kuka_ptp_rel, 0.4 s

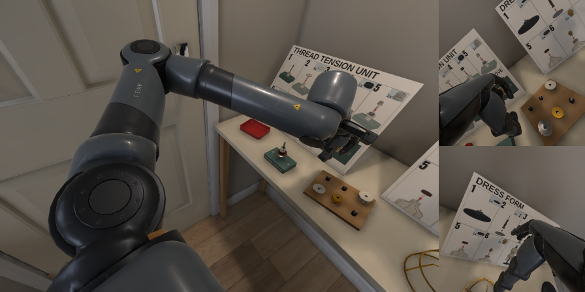R joints 95 67 -66 94 -108 95 -107, 592 -162 227, 0 1 -100, 88 -48 0, 96, tips 17 -13 122, 29 106 123, 6 107 125, -18 107 121. L joints 84 78 -80 127 63 -61 68, 570 131 110, -1 -1 -100, -99 17 0, 16, tips 17 -24 108, 26 -68 109, 6 -44 74, -13 -41 67. Torso joints 470. Camera 106 63 471, 49 55 -67, 75 -66 0

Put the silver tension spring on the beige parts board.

L: PTP_REL {A1 -4.45, A2 14.48, A3 1.42, A4 3.91, A5 2.97, A6 4.23, A7 -5.69}
L: GRIP(11.9)
L: SET_thumb({thumb_x 0.1, thumb_y -1.5, thumb_z 0.1})
L: SET_index({index_x -0.1, index_y 1.3, index_z 0.0})
